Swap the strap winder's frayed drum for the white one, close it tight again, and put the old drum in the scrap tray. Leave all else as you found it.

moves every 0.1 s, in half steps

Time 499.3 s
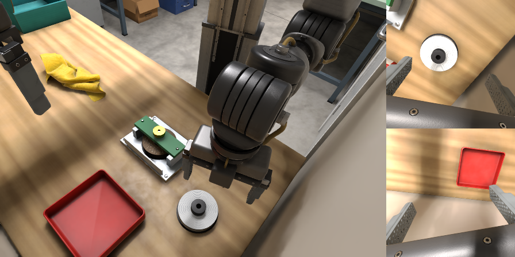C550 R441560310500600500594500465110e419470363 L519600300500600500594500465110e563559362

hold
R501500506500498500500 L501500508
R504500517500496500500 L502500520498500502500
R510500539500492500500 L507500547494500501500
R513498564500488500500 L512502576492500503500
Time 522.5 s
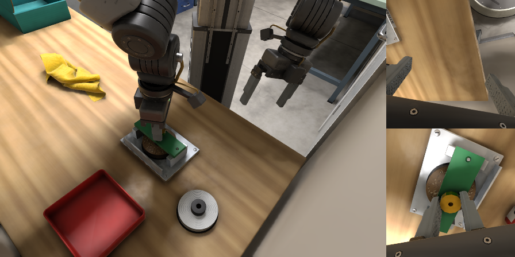C550 R488613340500600500500500400028e440505332 L551602359477595481591528530110e596570437

R500498500500386500500
R500498500500406500500
R500498500500434500510
R500498500500484500509
R500498500500532500500
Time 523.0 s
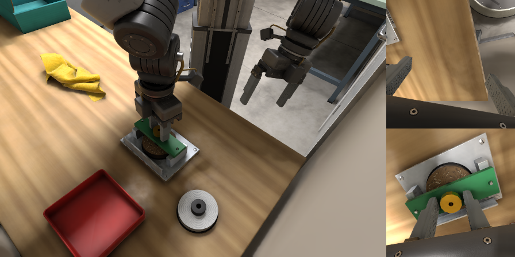C550 R488613340500600500561501421038e441503331 L551602359477595481591528530110e596569437

R498500500500578500500
R498500500500604500500
R500500500498616500500
R500500500498616500500
R502500502500618500500
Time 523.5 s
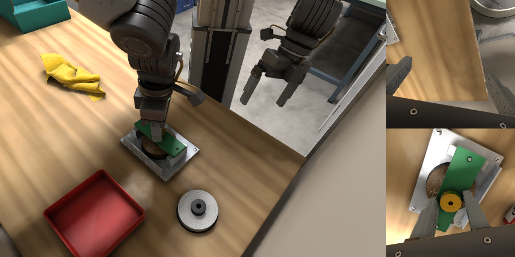C550 R488613340500600500483500402037e437508335 L551602359477595481591528530110e596569437

R500500500500620500500e489518513
R500500500500618500500
R500500500500618500500
R500500500500616500500
R500500500500618500500
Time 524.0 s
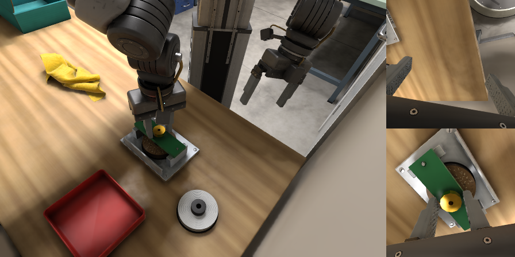C550 R488613340500600500407500464037e434513338 L551602359477595481591528530110e596569437

R500500500500618500500
R500502500500618500500e495518512
R500500500500616500500
R500500500500618500500
R500500500500618500500
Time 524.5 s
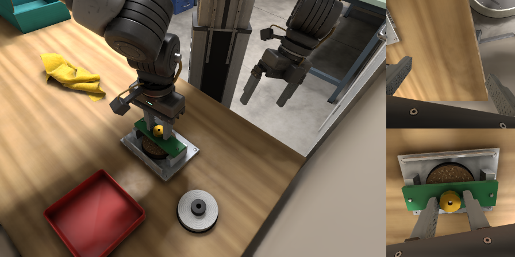C550 R488613340501600500421501561037e432518342 L551602359477595481591528530110e596569437

R500500500500620500500
R500500500500618500500e499512508
R502500500500618500500e504502500
R502500500500616500500e504498496
R502500500500618500500
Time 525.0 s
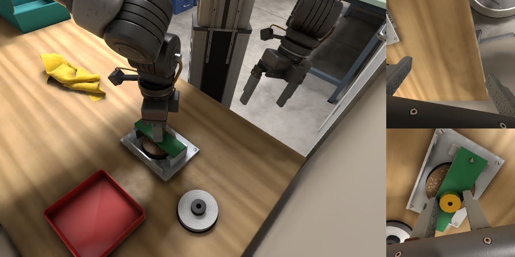C550 R488613340500600500511500599037e431521344 L551602359477595481591528530110e596569437

R500500500500618500500e502498498
R498498500500618500500
R500498500500618500500e502498498
R500500502502614500500e502498496
R502500500500594500500
